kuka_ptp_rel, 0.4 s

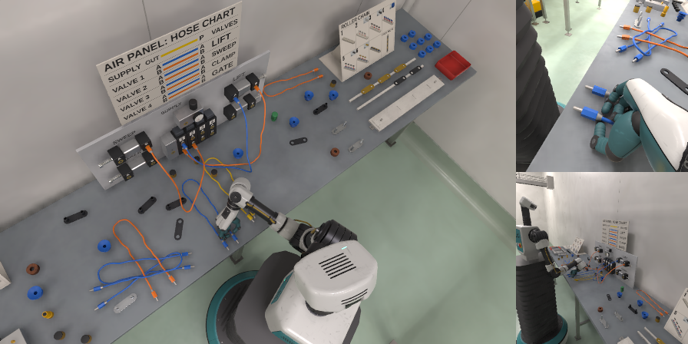R joints 4 13 99 58 -104 -48, 318 -164 856, -41 15 -90, 35 94 0, 7, tips 18 31 106, 18 63 107, 6 43 74, -10 40 66, -22 39 60. Torso joints 462. Base. Camera 155 196 2301, 14 -42 -90, -84 -53 11

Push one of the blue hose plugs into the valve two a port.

PTP_REL {A1 0.04, A2 -0.17, A3 -0.09, A4 -0.19, A5 0.00, A6 -0.06}
GRIP(2.0)
SET_thumb({thumb_x 0.1, thumb_y 4.6, thumb_z 0.6})
SET_index({index_x 0.0, index_y -4.3, index_z 0.8})
SET_middle({middle_x -0.3, middle_y -0.2, middle_z 1.0})
